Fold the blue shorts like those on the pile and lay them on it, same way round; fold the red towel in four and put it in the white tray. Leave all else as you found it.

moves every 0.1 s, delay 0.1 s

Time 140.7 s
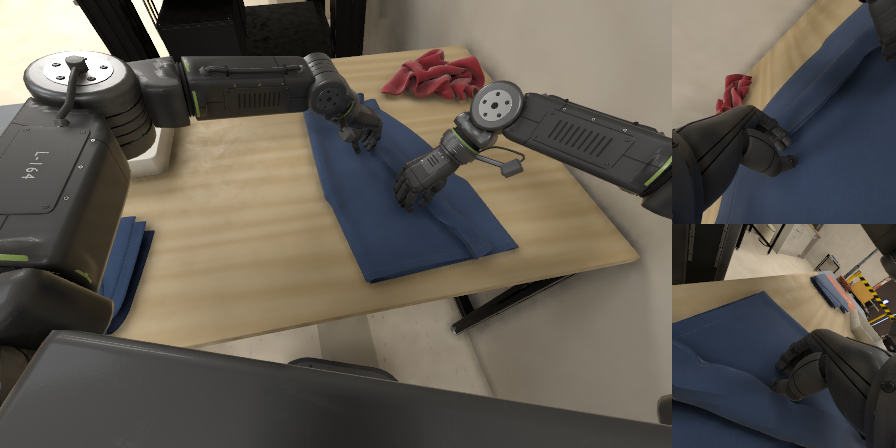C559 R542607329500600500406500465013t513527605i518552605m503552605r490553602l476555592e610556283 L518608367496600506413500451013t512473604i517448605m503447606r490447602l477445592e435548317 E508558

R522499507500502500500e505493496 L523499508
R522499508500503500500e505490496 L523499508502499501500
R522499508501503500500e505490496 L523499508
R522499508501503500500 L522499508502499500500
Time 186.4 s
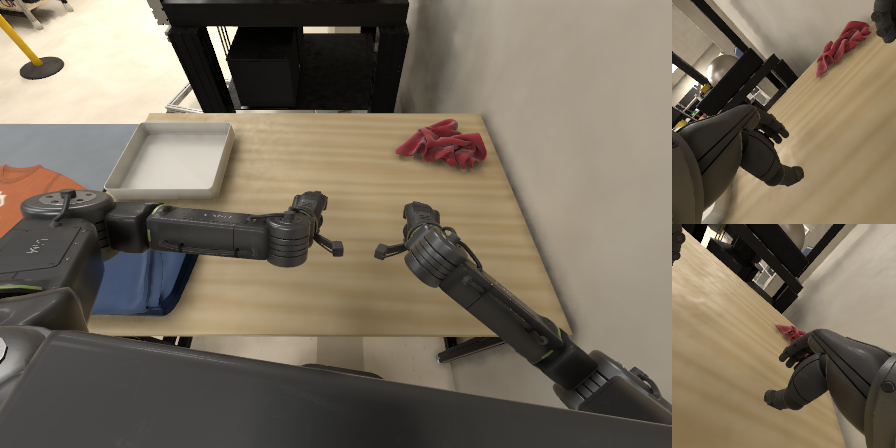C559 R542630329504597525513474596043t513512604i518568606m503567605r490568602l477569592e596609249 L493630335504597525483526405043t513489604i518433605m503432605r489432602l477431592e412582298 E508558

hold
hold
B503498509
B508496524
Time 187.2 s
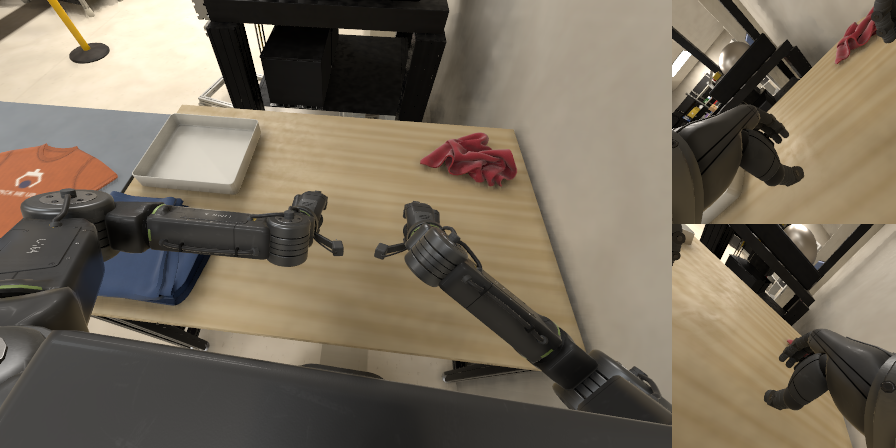C559 R542630329504597525513474596043t513512604i518568606m503567605r490568602l477569592e596609249 L493630335504597525483526405043t513489604i518433605m503432605r489432602l477431592e412582298 E508558

B519490557
B515492546
B510495531
B504498514
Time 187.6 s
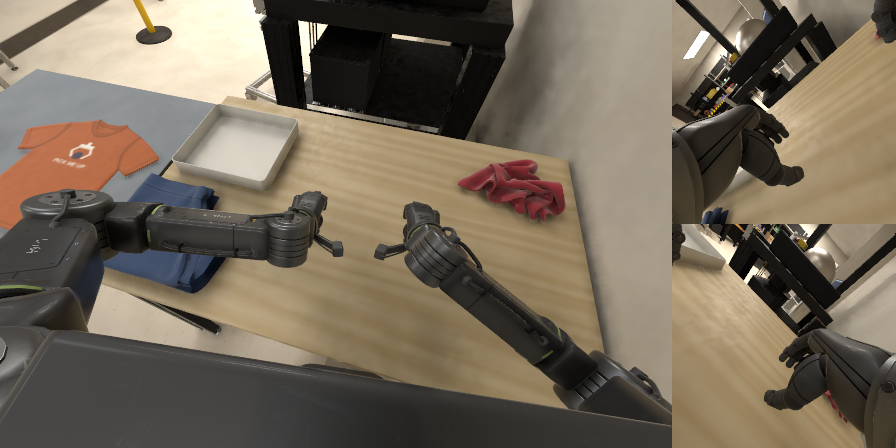C559 R542630328504597525513474596043t513512604i518568606m503567605r490568602l477569592e596609247 L493630335504597525483526405043t513489604i518433605m503432605r489432602l477431592e412582298 E508558

hold
hold
hold
hold
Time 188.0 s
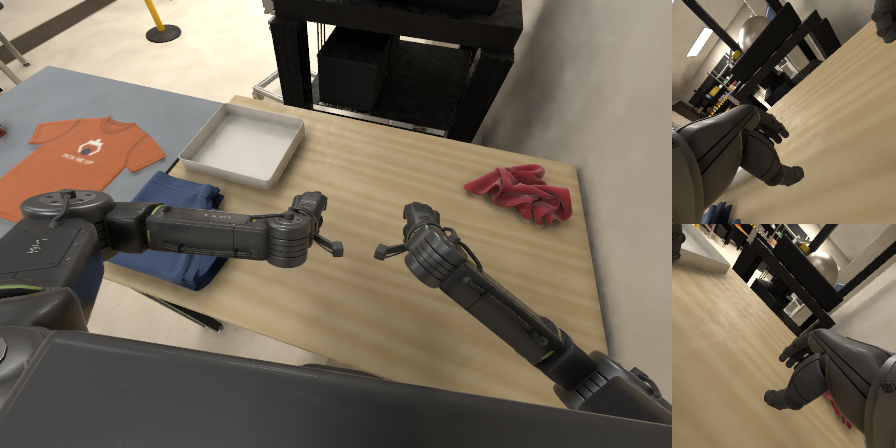C559 R542630329504597526513474596043t513512604i518568606m503567605r490568602l477569592e596610249 L493630335505597525483526405043t513489604i518433605m503432605r489432602l477431592e412582298 E508558

hold
hold
hold
hold
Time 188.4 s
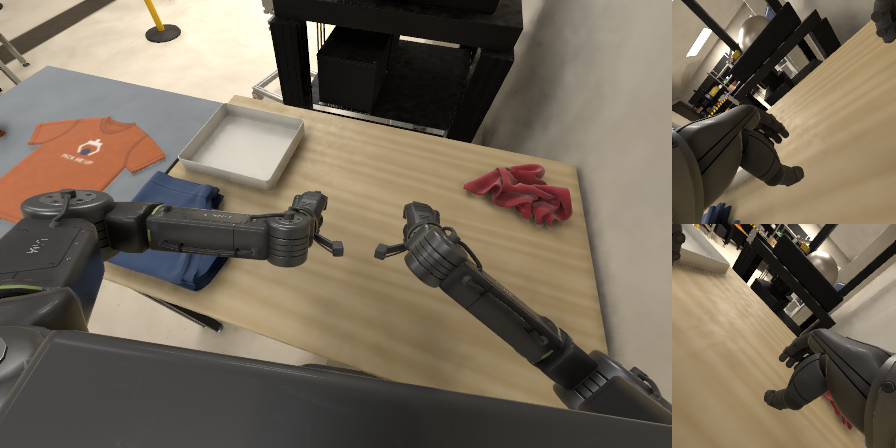C559 R542630329504597526513474596043t513512604i518568606m503567605r490568602l477569592e596609249 L493630335505597525483526405043t513489604i518433605m503432605r489432602l477431592e412582298 E508558

R500505499e500505501 L500505499e500505500
R500513499e500513501 L500513499e500513500
R500522499e500521500 L500522499e500522500
R500527499e499526500 L500527499e500526500
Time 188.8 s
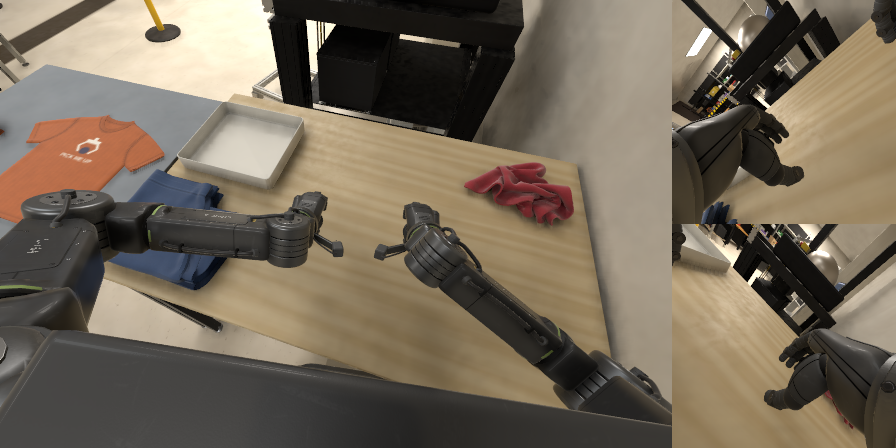C559 R542630329504597526513474596043t513512604i518568606m503567605r490568602l477569592e596609249 L493630335505597525483526405043t513489604i518433605m503432605r489432602l477431592e412582298 E508558

R500527499e499527500 L500527499e500527500
R500522499e500525501 L500522499e500524501
R500513499e500517502 L500513499e500516501
hold
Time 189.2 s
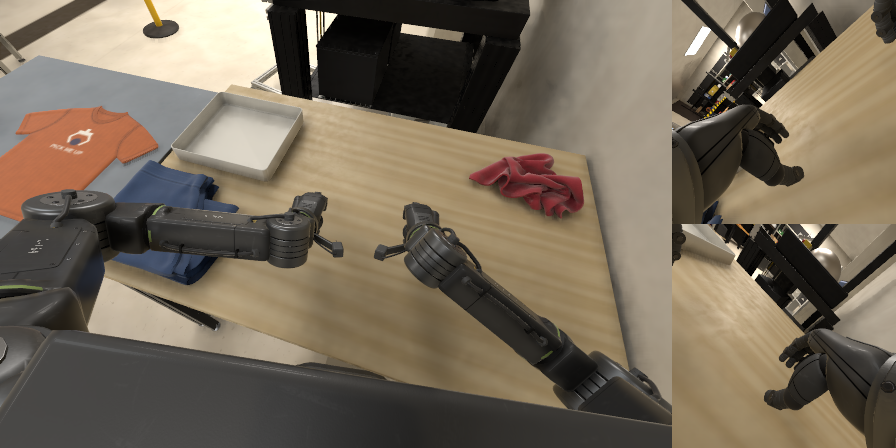C559 R542630329504597525513474596043t513512604i518568606m503567605r490568602l477569592e596609249 L493630335505597525483526405043t513489604i518433605m503432605r489432602l477431592e412581298 E508558

hold
R500500499
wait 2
R508499505t500495500i500504500m500505500r500504500l500505500
R518498512499500500500t500491500i500508500m500509500r500508500l500508499
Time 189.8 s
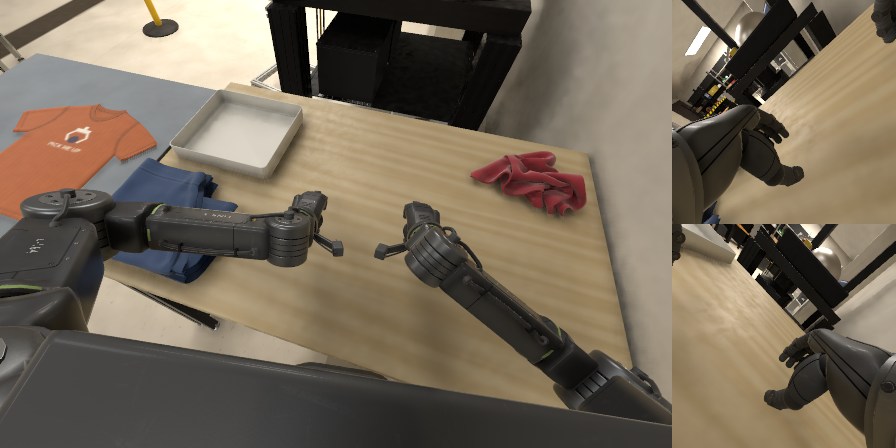C559 R542629329504597526513474596043t513512604i518568606m503567605r490568602l477569592e596609249 L493630335505597525483526405043t513489604i518433605m503432605r489432602l477431592e412581298 E508558

R529498520498499500500r500508500l500507499
R537497526497499501500
R542497530497499501500
R543497531497500501500l500501500
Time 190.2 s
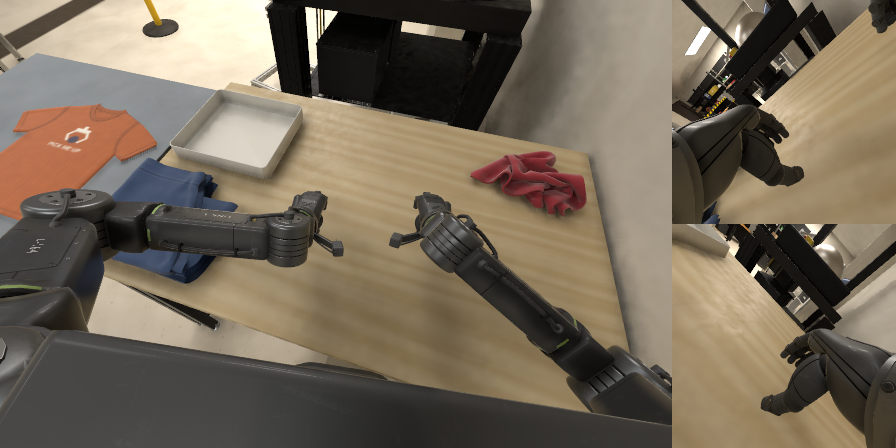C559 R550629335503597523513476596059t513504604i518575606m503575605r489576602l477577591e600606251 L493630335505597525483526405043t513489604i518433605m503432605r489432602l477431592e412582298 E508558

R543497532497500500500
R542497532497499500500
R541498533497499500500
R541498533498499501500e509482516
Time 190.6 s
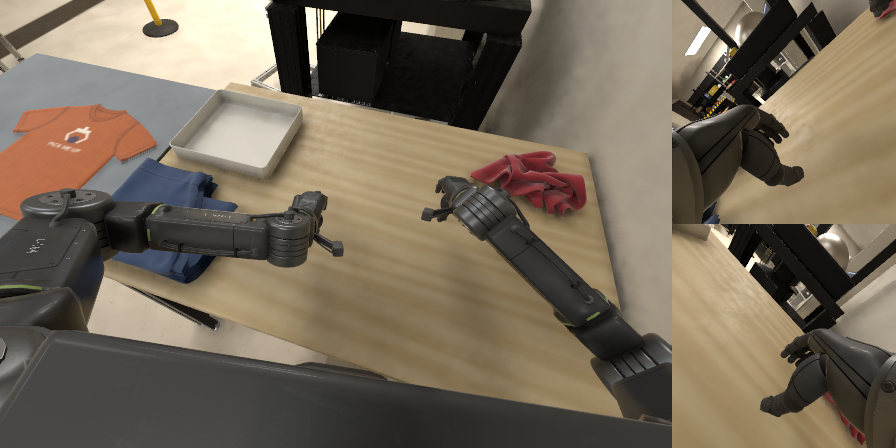C559 R566629348502598518512481598060t513503604i518575606m503576605r489576602l476578591e607598255 L493630335505597525483526405043t513489604i518433605m503432605r489432602l477431592e412582298 E508558

R540498533498500501500
R540498533497500501500
R539499533497499500500
R538501533496499500500
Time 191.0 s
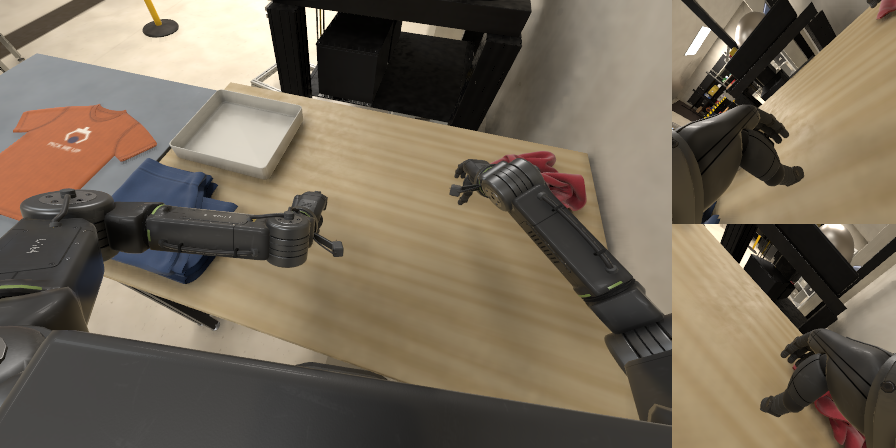C559 R580629360501599514511485598060t513503604i518575606m503576605r489576602l476578591e608593262 L493630335504597525483526405043t513489604i518433605m503432605r489432602l477431592e412582298 E508558

R537505534495499500500
R536509534494499500500
R533512532494499500500
R529513529494499500500
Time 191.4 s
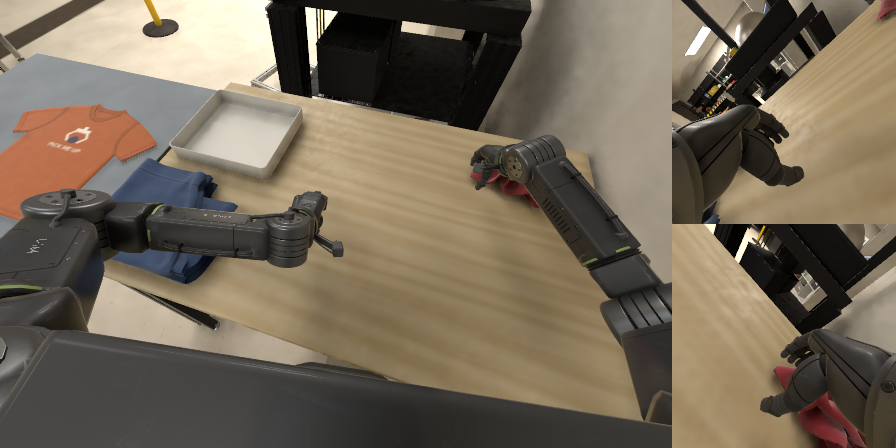C559 R592630370500600509510491599060t513503604i518575606m503576605r489576602l476578591e606589269 L493630335504597525483526405043t513489604i518433605m503432605r489432602l477431592e412582298 E508558

R523512524495499500500
R517510517
R510506510498500499500
hold
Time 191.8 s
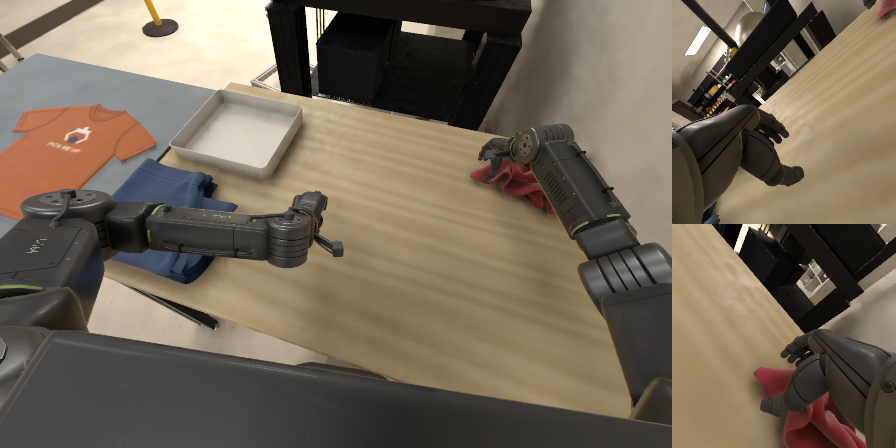C559 R601635379499600502509498600060t513503604i518575606m503576605r489576602l476578591e599584280 L493630335504597525483526405043t513489604i518433605m503432605r489432602l477431592e412582298 E508558

hold
hold
hold
hold
R499503498
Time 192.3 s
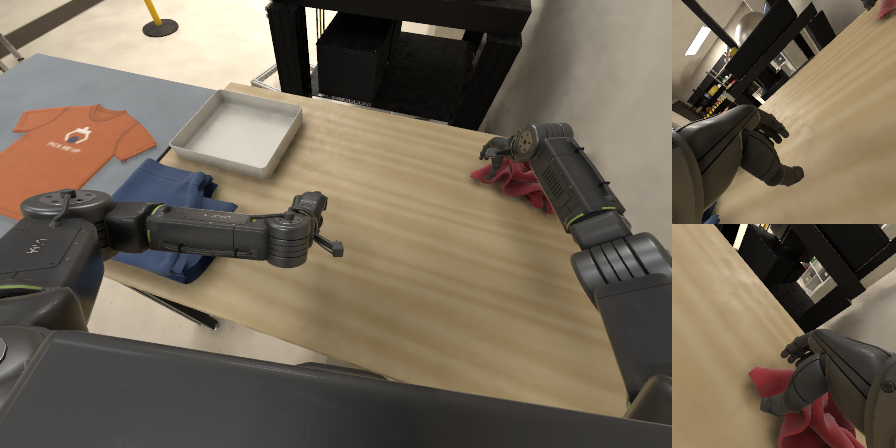C559 R602636380500600501509499600060t513503604i518575606m503576605r489576602l476578591e597583282 L493630335504597525483526405043t513489604i518433605m503432605r489432602l477431592e412582298 E508558

R498507499
R498512499
R497515499501500500500
R497517499
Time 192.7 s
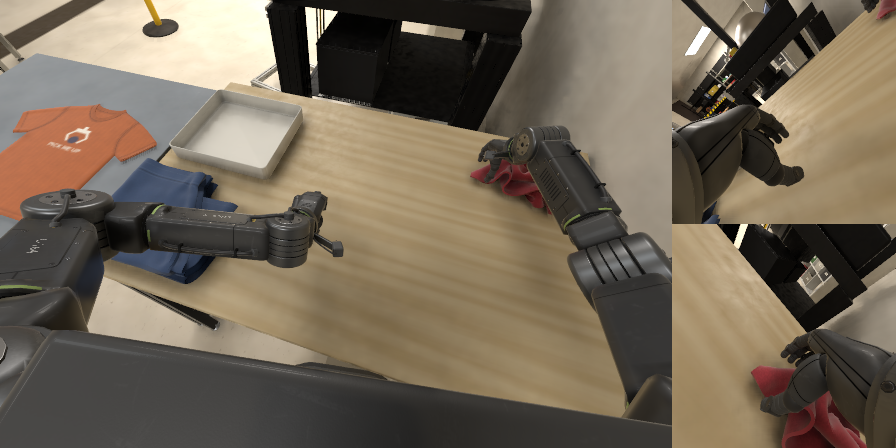C559 R602638381500600501509499600060t513503604i518575606m503576605r489576602l476578591e596584283 L493630335504597525483526405043t513489604i518433605m503432605r489432602l477431592e412582298 E508558

R497516499
R498513498
R498509498
R499506499
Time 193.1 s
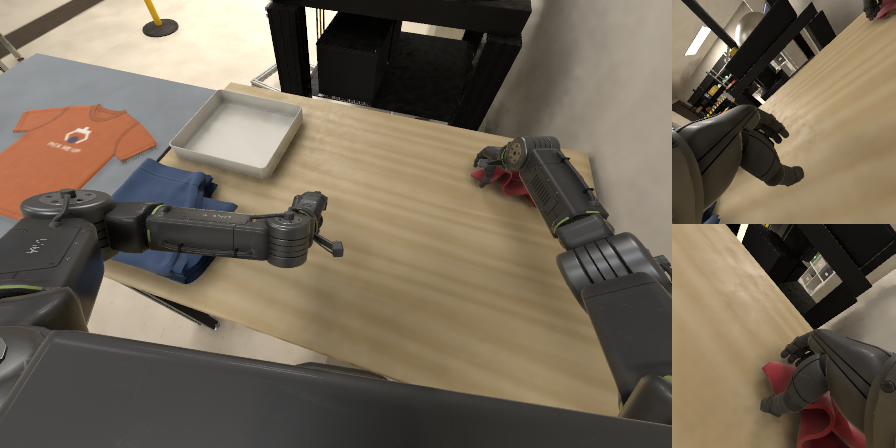C559 R601644381500600502509498600060t513503604i518575606m503576605r489576602l476578591e594586283 L493630335504597525483526405043t513489604i518433605m503432605r489432602l477431592e412582298 E508558

R499503499
hold
hold
R500501498t500501501
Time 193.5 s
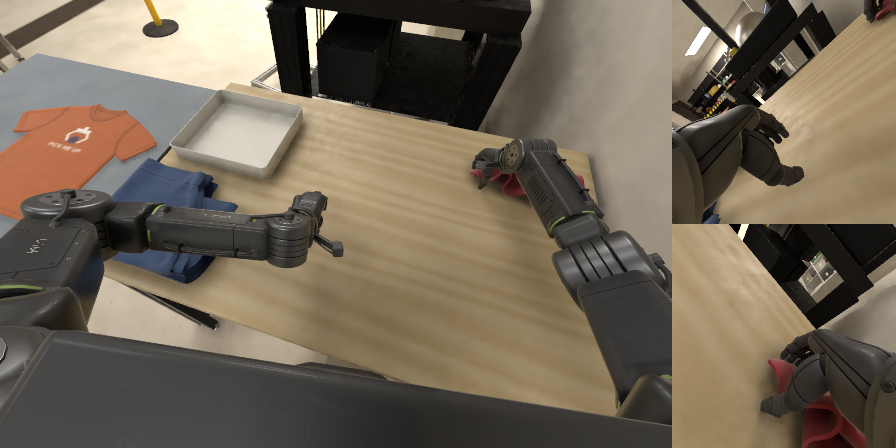C559 R601645381500600502509498600061t512502604i518575606m503576605r489576602l476578591e593586284 L493630335505597525483526405043t513489604i518433605m503432605r489432602l477431592e412582298 E508558

hold
hold
R500501498t501501500
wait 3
Rt501503500i500499500m500497500r500497500l500497501
Rt500505500i500497500m500495500r500495500l500495501
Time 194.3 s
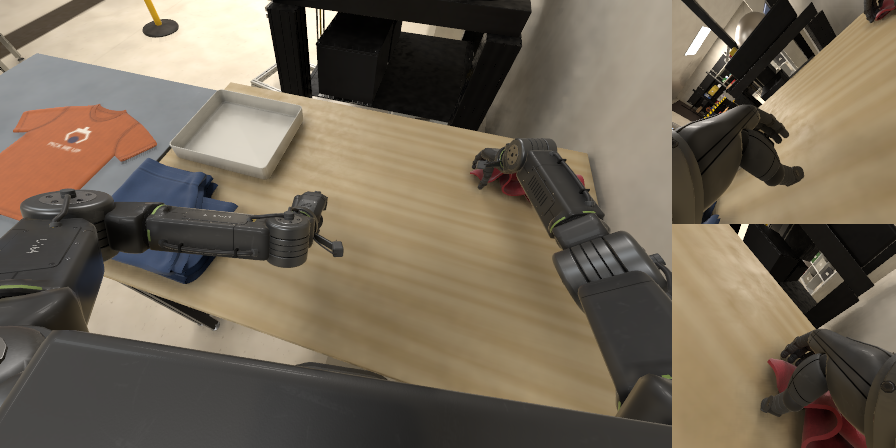C559 R601645381500600502509498600060t512503604i518575606m503576605r489576602l477577591e593586284 L493630335505597525483526405043t513489604i518433605m503432605r489432602l477431592e412582298 E508558

R500500499m500495500r500495500
Rt500506500i500497500m500495500r500495500l500495500
R500500499i500497500m500495500r500495500l500495500
Rt500506500i500497500m500495500r500495500l500495500
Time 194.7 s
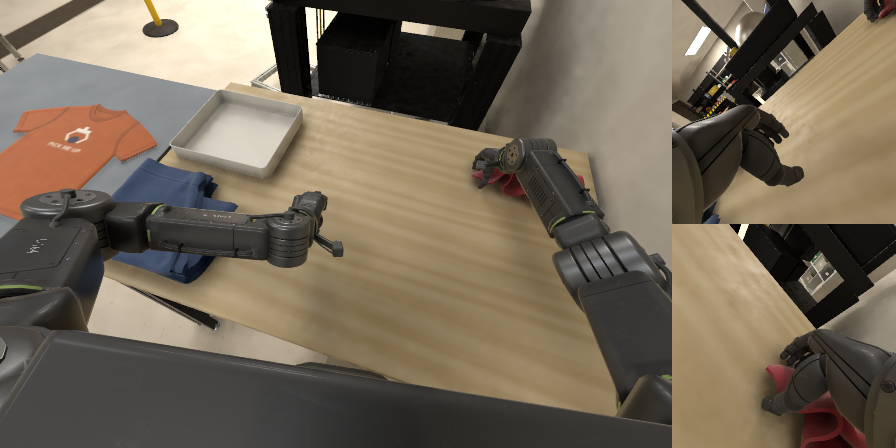C559 R601645381500600502509498600054t512505604i518572606m503570605r489571602l477571592e593586284 L493630335505597525483526405043t513489604i518433605m503432605r489432602l477431592e412582298 E508558

Rt500506500i500496500m500495500r500495500l500495500
Ri500496500m500495500r500495500l500495500
Rt501506500i500496500m500495500r500495500l500495500
Rt501506500i500495500m500495500r500495500l500495500
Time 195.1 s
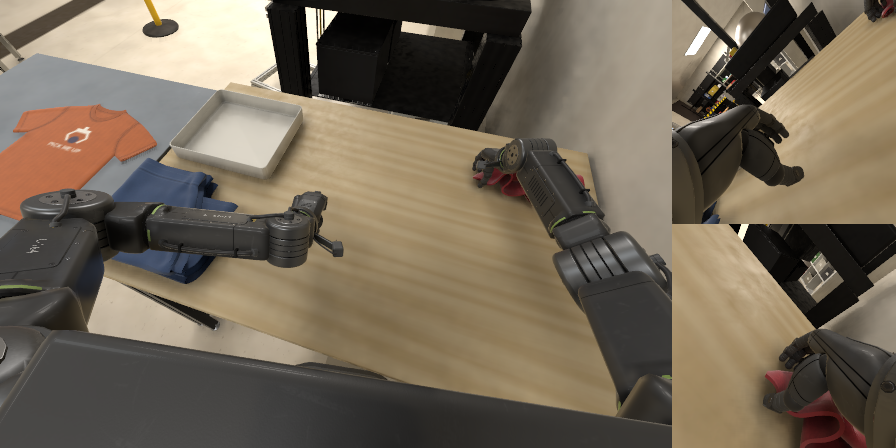C559 R601645381500600502509498600045t512508604i518568606m503564605r489565602l477565592e593586284 L493630335505597525483526405043t513489604i518433605m503432605r489432602l477431592e412582298 E508558

R500501499i500495500m500495500r500495500l500495500
Rt500506500i500494500m500495500r500495500l500495500
Ri500494500m500495500r500495500l500495500
R500500499t500506500i500493500m500495500r500495500l500495500
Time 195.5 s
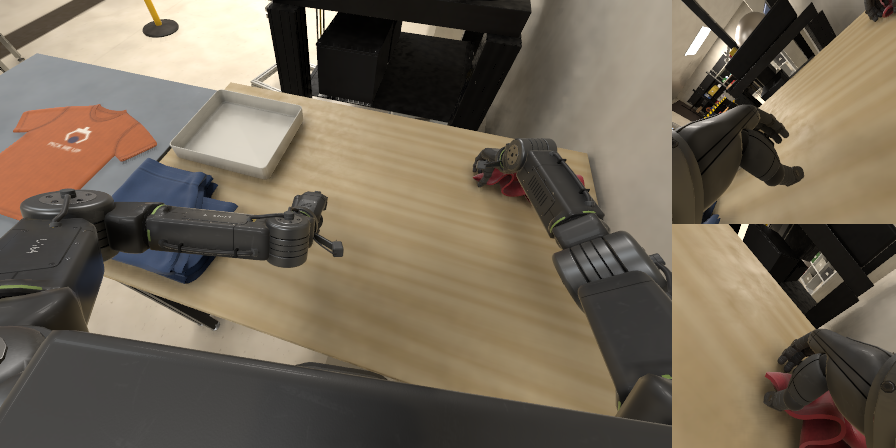C559 R601645381500600502509498600037t512510604i518562606m503558605r489559602l476559592e593586284 L493630335505597525483526405043t513489604i518433605m503432605r489432602l477431592e412582298 E508558

Rt500506500i500493500m500495500r500495500l500495500
Rt500506500i500493500m500495500r500495500l501494500
Rt500506500i500493499m500495500r500495500l501494500
Rt500506500i500493499m500495500r500495500l500494500
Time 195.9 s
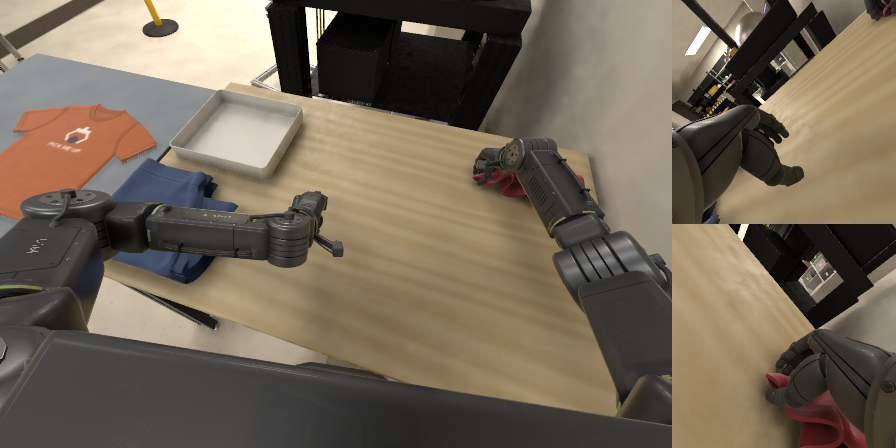C559 R601644381500600502509498600026t512515604i518554606m503552605r489553602l477552592e593586284 L493630335505597525483526405043t513489604i518433605m503432605r489432602l477431592e412582298 E508558

R500501498t500507500i500493500m500495500r500495500l500495500
Rt500507500m500495500r500495500l500495500
Rt500508500i500495500m500494500r500495500l500494500
Rt500509500i500493499m500494500r500494500l500494500
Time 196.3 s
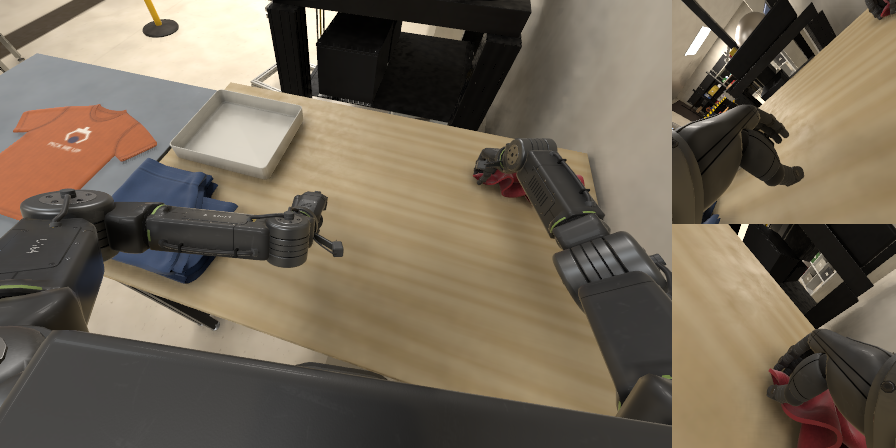C559 R601644381500600502509498600015t512519605i518547606m503546606r489547602l477545592e593586284 L493630335505597525483526405043t513489604i518433605m503432605r489432602l477431592e412582298 E508558

R500501499t500509500i500494499m500494500r500494500
Rt500510499i500494498m500495499r500494500
Rt501511499r500495499
Rt501511499
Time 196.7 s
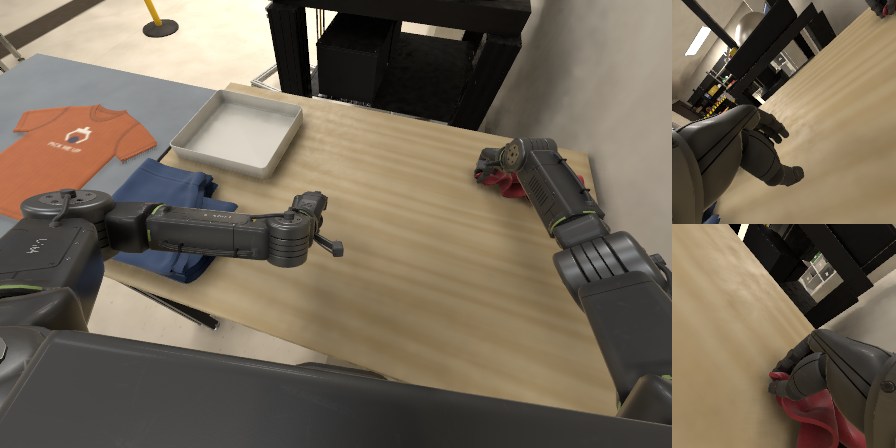C559 R601644381500600502509498600002t512525605i518539604m503539605r489540603l477540592e593586284 L493630335505597525483526405043t513489604i518433605m503432605r489432602l477431592e412582298 E508558

Rt501510499m500499500
Rt500511499
Ri499500500
Rt502521493i499494498m501495497
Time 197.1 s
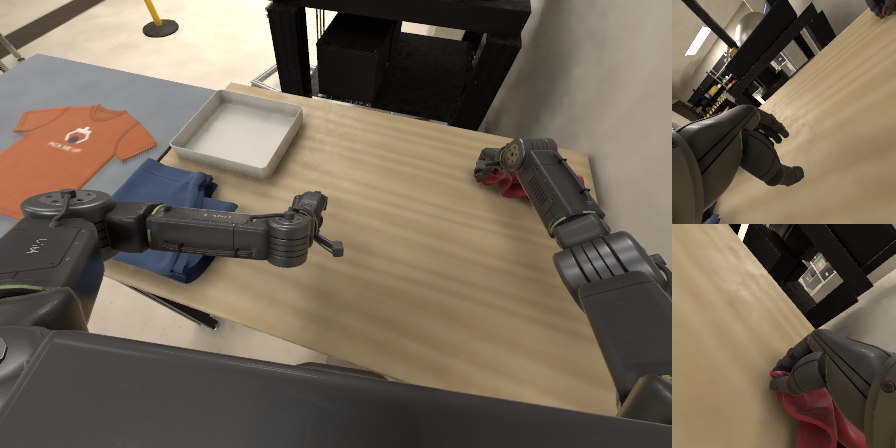C559 R601644381500600502509498600000t512527606i518541605m503540606r489539602l477540592e593586284 L493630335505597525483526405043t513489604i518433605m503432605r489432602l477431592e412582298 E508558

R501501499t504534485i498486494m501491495
R501500499t506542475i497479489m502488492
Rt506540476
hold
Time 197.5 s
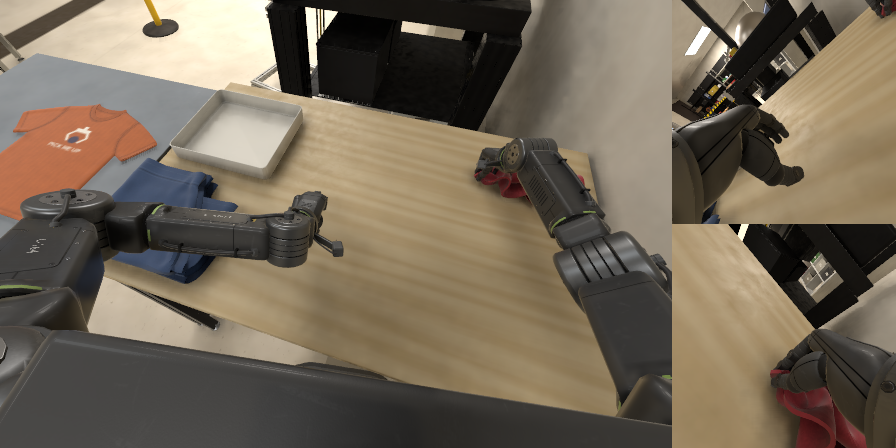C559 R601644381500600502509498600000t512532606i518541605m504540606r489539602l477540592e593586284 L493630335505597525483526405043t513489604i518433605m503432605r489432602l477431592e412582298 E508558

Rm502488493
R499499498
hold
hold
hold
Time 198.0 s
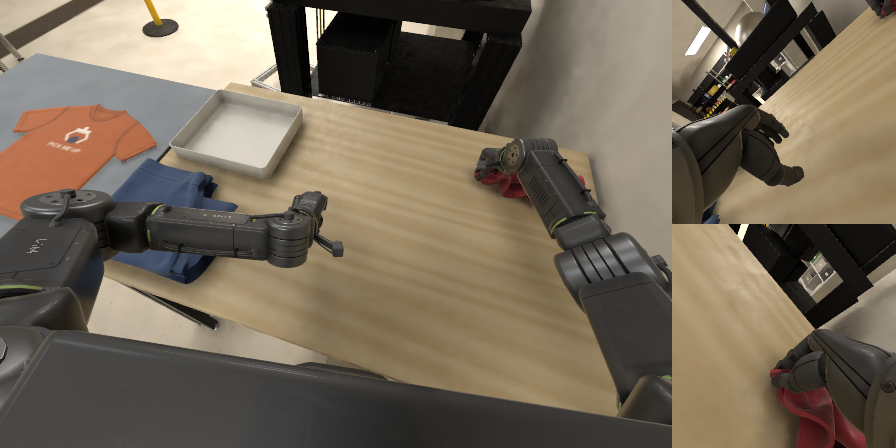C559 R601644381500600502509498600000t513532605i518541605m503540606r489539602l477540592e593586283 L493630335504597525483526405043t513489604i518433605m503432605r489432602l477431592e412582298 E508558

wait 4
R498490496502500500500
R497480493503501499500
R496468490505501499500
R495460488507500499500
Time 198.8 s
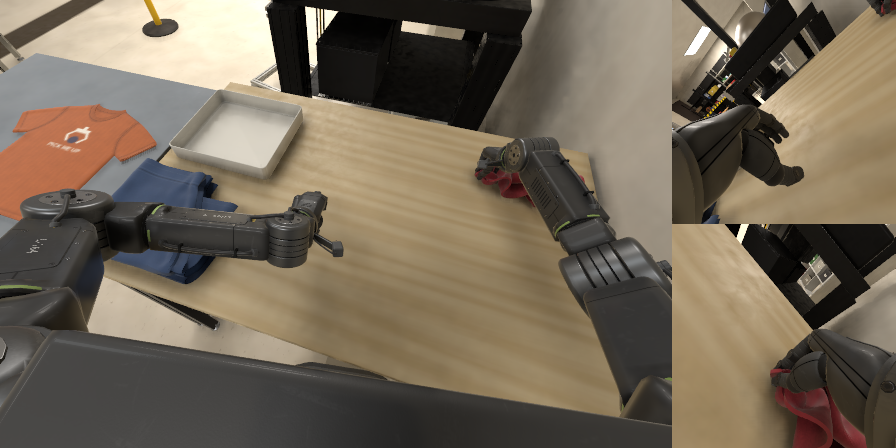C559 R600640379501600504510496599000t513532605i518541605m503540606r489539602l477540592e598587279 L493630335505597525483526405043t513489604i518433605m503432605r489432602l477431592e412582298 E508558

R494455488509500500500
R493453488510499500500
R492453489512499500500
R491452490513499499500
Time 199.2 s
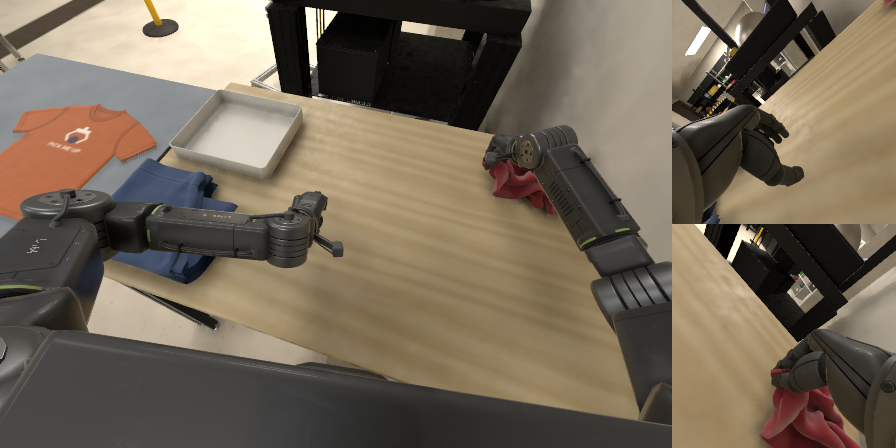C559 R598625376502599515509485598000t513533605i518541605m503540606r489539602l477540592e606587271 L493630335505597525483526405043t513489604i518433605m503432605r489432602l477431592e412582298 E508558

R489453490513499499500
R488453490514498499500
R487454490514498499500
R487453491514498499500
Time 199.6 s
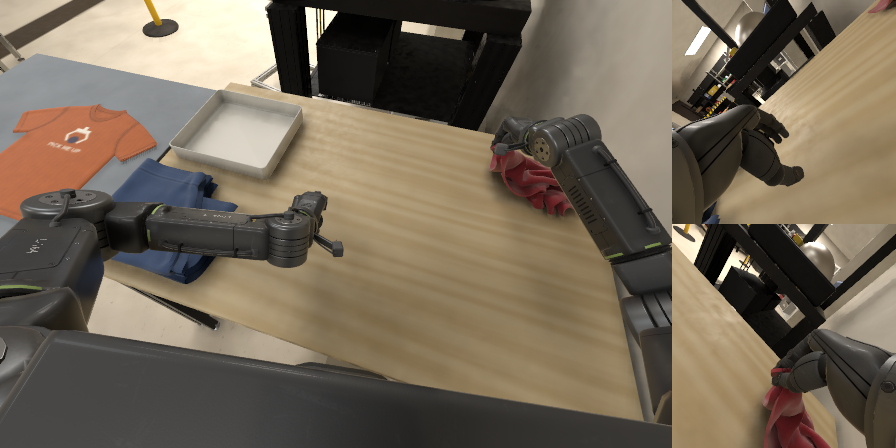C559 R595611374503596529508471595000t513533605i518542605m503540606r489539602l477540592e610587266 L493630335505597525483526405043t513489604i518433605m503432605r489432602l477431592e412582298 E508558

R486454491513499499500e509495492
R486454491513499499500t505537478
R485455491513498500500
R485455491512498500500
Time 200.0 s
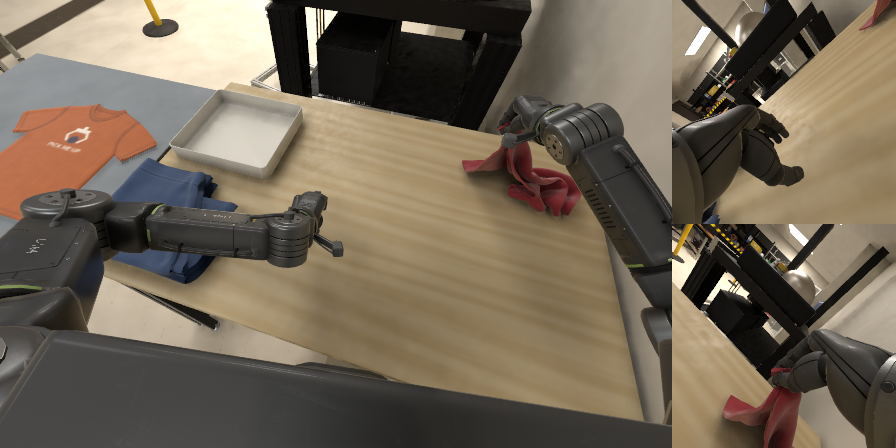C559 R591595371503590544506456590000t513534605i518542605m503540606r489539602l477540592e613585263 L493630335504597525483526405043t513489604i518433605m503432605r489432602l477431592e412582298 E508558

R483456491512497500500
R482456492511498499500
R481457492511498499500
R480456492511498500500
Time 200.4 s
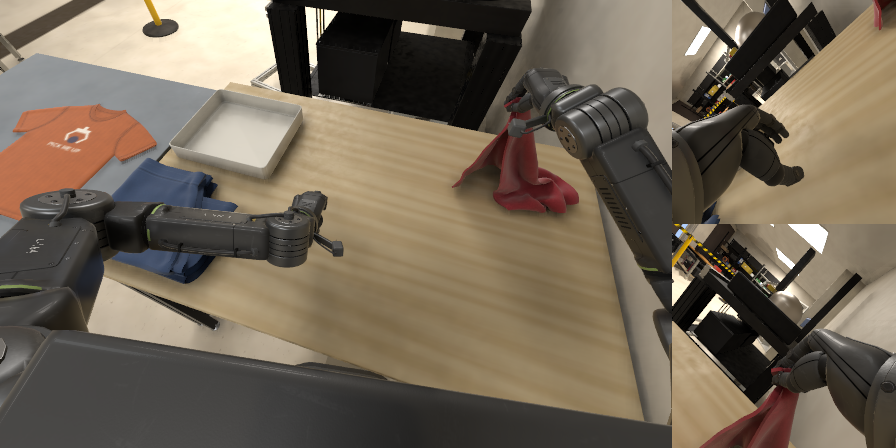C559 R586580369502583556504444583000t512534605i518542606m503540606r489539602l477540592e615584262 L493629335504597525483526405043t513489604i518433605m503432605r489432602l477431592e412581298 E508558

R480456492512498500500
R479457492512498500500
R478458492512497500500
R478458492512497500500
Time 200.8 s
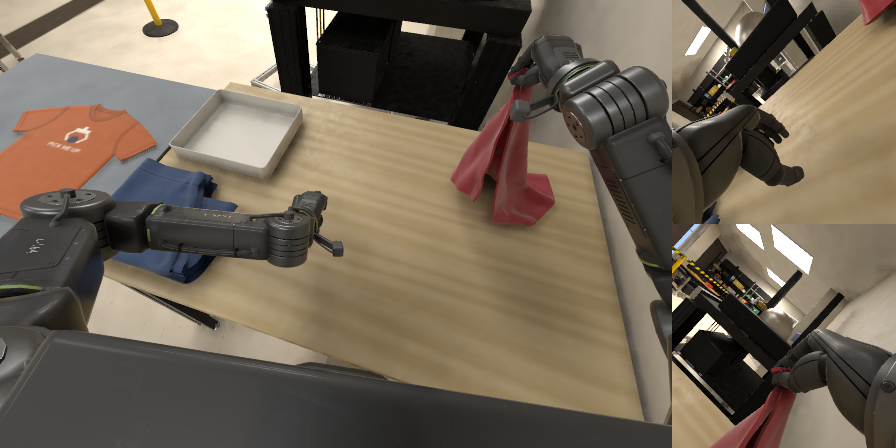C559 R578562367501573568502432573000t512534605i518542606m503540606r489538602l477540592e613584265 L493630335504597525483526405043t513489604i518433605m503432605r489432602l477431592e412581298 E508558

R477458492511498499500
R478459493511498499500
R477458493512498500500e492494516
R476459493512497500500e490494517
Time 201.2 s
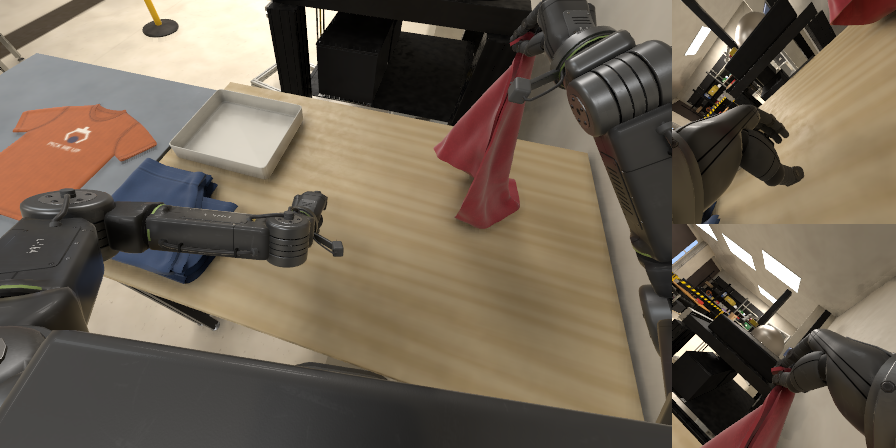C559 R570548365499563577499423563000t512534605i518542606m503540606r489538602l477540592e610582270 L493630335504597525483526405043t513489604i518433605m503432605r489432602l477431592e412581298 E508558

R475460493512497501500e488494518
R475460493511497501500
R474460493511497500500
R474461493511498500500
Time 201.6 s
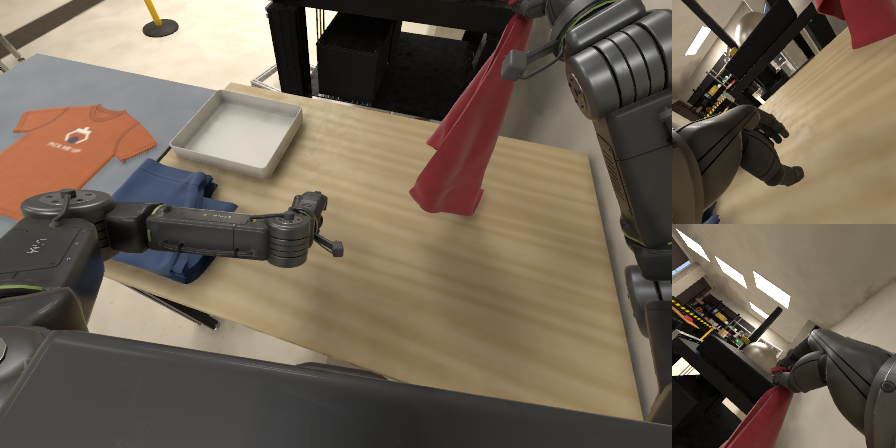C559 R563536363497554584498416554000t512534605i519542606m503540606r489538602l477540592e607581275 L493630335504597525483526405043t513489604i518433605m503432605r489432602l477431592e412582298 E508558

R474464494511498500500
R476467495510498500500
R480473495509498500500
R485480496507498500500
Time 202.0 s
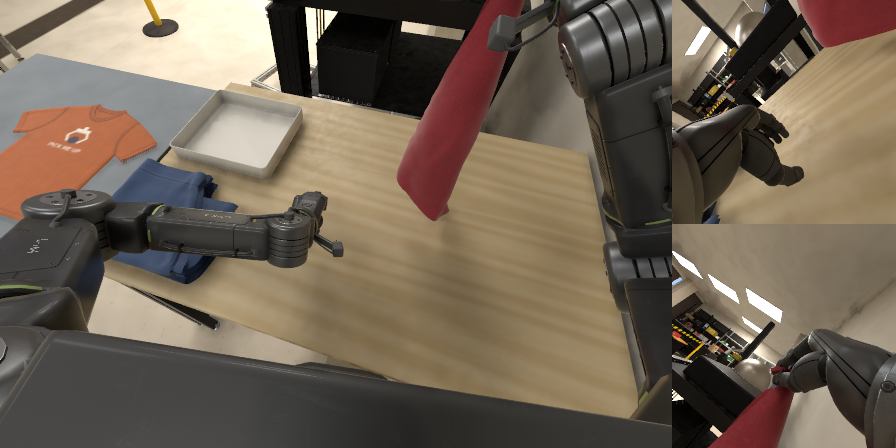C559 R554523362495543590497410543000t512534605i519542606m503540606r489538602l477540592e602579282 L493630335504597525483526405043t513489604i518433605m503432605r489432602l477431592e412582298 E508558

R492488497
hold
hold
hold
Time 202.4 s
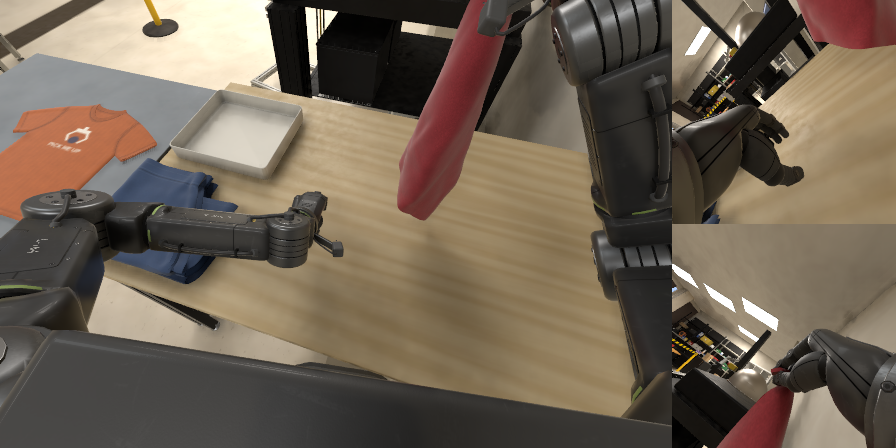C559 R550518361493537592497407537000t512535605i519542606m503540606r489538602l477540592e599578285 L493630335505597525483526405043t513489604i518433605m503432605r489432602l477431592e412582298 E508558

hold
hold
hold
hold
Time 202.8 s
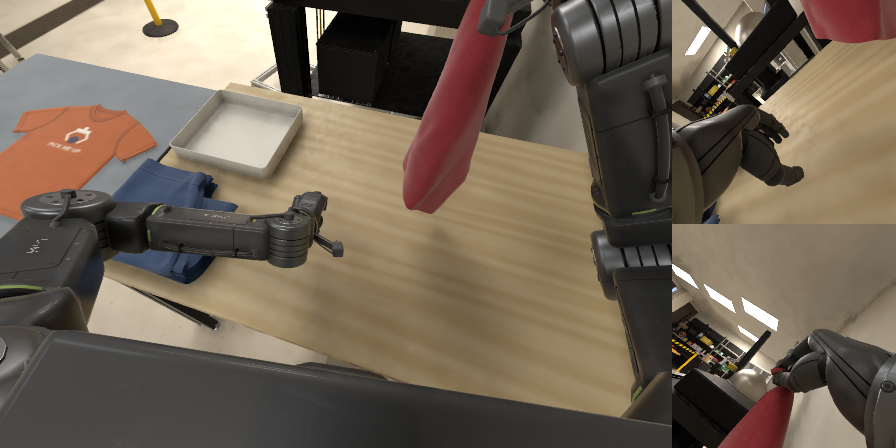C559 R550518361493537593497407537000t512535605i519542606m503540606r489538602l477540592e599578285 L493630335505597525483526405043t513489604i518433605m503432605r489432602l477431592e412582298 E508558

hold
hold
hold
hold
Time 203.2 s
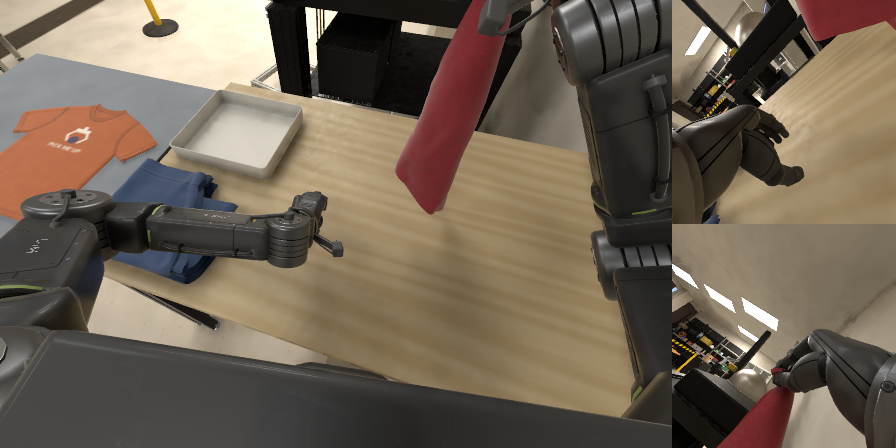C559 R550518361493537593497407537000t512535605i519542606m503540606r489538602l477540592e599578285 L493630335505597525483526405043t513489604i518433605m503432605r489432602l477431592e412582298 E508558

hold
hold
hold
hold
